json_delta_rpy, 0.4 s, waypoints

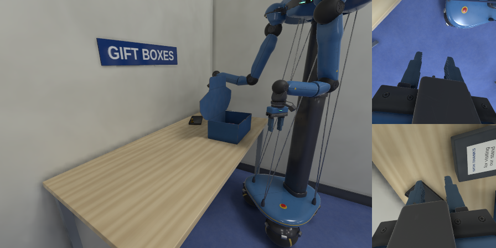R 415 -521 177, 5 -4 -100, -64 77 -7, 40. L 305 248 136, 0 0 -100, -100 -3 0, 44. Base. Camera 898 1068 471, -12 -94 -31, -99 14 -4

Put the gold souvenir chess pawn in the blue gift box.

{"right": {"position": {"x": 136.3, "y": 43.9, "z": -48.4}, "rotation": {"roll": 7.9, "pitch": -3.9, "yaw": -9.9}}, "left": {"position": {"x": -0.5, "y": 0.3, "z": 0.1}}}
